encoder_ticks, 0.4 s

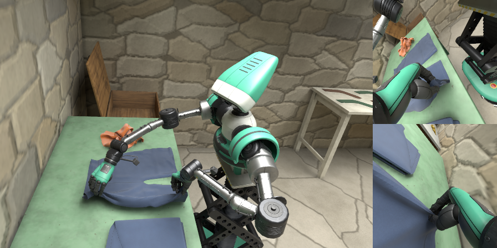R joints 81 7 -81 52 82 -38 -33, 666 90 869, 29 4 -96, 37 92 15, 1, tips 14 31 124, 21 46 124, 5 48 126, -12 47 122, -28 49 110. L joints 45 80 -47 141 95 -61 -34, 303 149 908, 1 5 -100, -6 100 5, 0, tips 14 -44 124, 18 -59 126, 4 -58 125, -13 -51 121, -27 -54 110. Torso joints 239. Base. Camera 560 1059 1750, -22 -86 -47, -98 19 11
2969,2129,1132,2640,2982,1611,1674,1,14,31,124,21,46,124,5,48,126,-12,47,122,-28,49,110,2564,2956,1511,3648,3133,1357,1665,0,14,-44,124,18,-59,126,4,-58,125,-13,-51,121,-27,-54,110,239,0,0,2048

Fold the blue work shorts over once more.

2953,2188,1180,2694,3040,1603,1572,0,20,69,106,18,27,114,5,36,119,-12,47,122,-28,49,110,2655,2791,1507,3650,3071,1217,1822,0,20,-80,103,20,-35,116,5,-49,120,-13,-52,121,-27,-54,110,239,0,0,2048
